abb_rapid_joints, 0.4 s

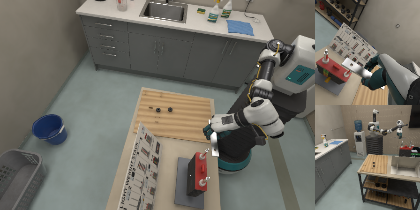R joints 71 -5 51 -37 -103 54, 654 -274 409, 0 0 -100, 44 -90 0, 23, tips 16 27 124, 24 65 125, 6 66 125, -10 43 56, -22 42 51. Torso joints 410. Base. Camera 1074 -356 1048, -54 -26 -80, -52 85 7
MoveAbsJ [71.1,-5.1,51.2,-37.2,-103.1,54.0], vmax, fine, tool0;
g_MoveTo 23.3;
Set_thumb [15.6,27.2,124.4];
Set_index [24.0,65.2,125.4];
Set_middle [6.4,65.6,124.9];
Set_ring [-9.8,43.1,56.1];
Set_little [-21.8,41.9,50.6];
Set_torso [409.7];
Set_base [0.0,0.0,0.0];

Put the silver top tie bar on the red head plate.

MoveAbsJ [71.0,-5.1,51.7,-37.2,-103.3,53.8], vmax, fine, tool0;
g_MoveTo 8.4;
Set_thumb [17.7,41.1,121.3];
Set_index [22.9,57.3,123.3];
Set_middle [6.0,60.5,123.1];
Set_ring [-10.0,42.9,56.0];
Set_little [-21.3,41.5,50.8];
Set_base [67.2,36.8,-1.5];
